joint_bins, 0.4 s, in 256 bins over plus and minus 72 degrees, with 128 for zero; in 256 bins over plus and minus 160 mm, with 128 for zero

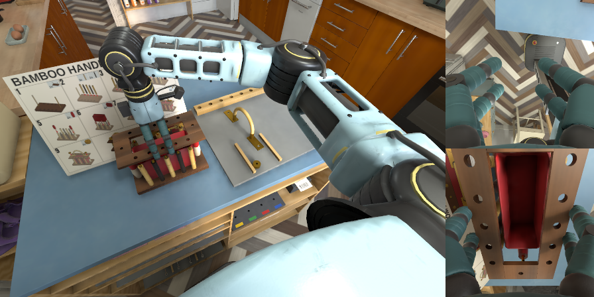R joints 86 23 -82 87 -94 97 69, 497 -61 158, 0 0 -100, -99 11 0, 109, tips 18 -61 131, 19 63 131, -19 63 131, -19 -62 131. L joints 156 66 -118 115 -54 109 -41, 343 281 370, 0 0 -100, 0 -100 0, 40, tips 19 28 131, 19 -28 131, -19 -28 131, -19 28 131. Torso joints 750. Base. Head -31 54. Camera 117 -36 561, 51 -30 -81, -51 -86 0

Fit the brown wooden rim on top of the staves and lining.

127 128 127 129 127 127 129 214 128 128 128 128 128 128 128 128 128 128 128 128 128 128 128 128 128 128 128 92 128 128 128 128 128 128 128 128 128 128 128 128 128 128 128 128 128 128
